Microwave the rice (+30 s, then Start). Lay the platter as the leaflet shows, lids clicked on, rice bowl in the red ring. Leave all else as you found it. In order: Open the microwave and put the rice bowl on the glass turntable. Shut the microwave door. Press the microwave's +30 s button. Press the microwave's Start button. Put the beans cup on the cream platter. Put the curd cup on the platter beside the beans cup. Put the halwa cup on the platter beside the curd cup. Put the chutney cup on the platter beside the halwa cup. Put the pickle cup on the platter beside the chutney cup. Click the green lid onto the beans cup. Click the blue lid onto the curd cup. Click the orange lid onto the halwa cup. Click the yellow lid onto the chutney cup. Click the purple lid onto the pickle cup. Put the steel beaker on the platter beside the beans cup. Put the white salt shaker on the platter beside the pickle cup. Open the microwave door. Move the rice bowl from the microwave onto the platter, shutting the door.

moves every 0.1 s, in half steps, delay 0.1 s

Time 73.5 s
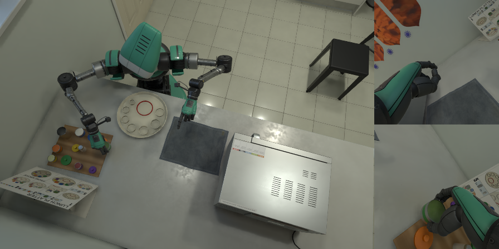C569 R377862358499600499533499406052t515514624i524581625m506581625r490542556l478541551e315827447 L494823381487589457526545585000t533422595i529390621m505460564r490462559l478462554e558827481

R601498555501482498500
R604498554503480499500
R602498553503480499500
R603498556500482500500e527480470
R601498555500482500500e530478469
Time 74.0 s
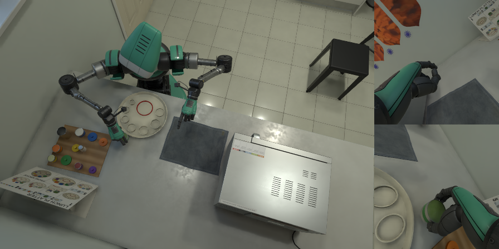C569 R402863373499600500548500412052t515514624i524581625m506581625r490543556l478541551e319825442 L494823381487589457526545585000t533422595i529390621m505460564r490462559l478462554e558827481

R601496555500482500500e535478465
R601498555501482498500e543482461
R601496555501482498500e548480461
R602498557501482498500e553480459
R600498557500482500500e559480459
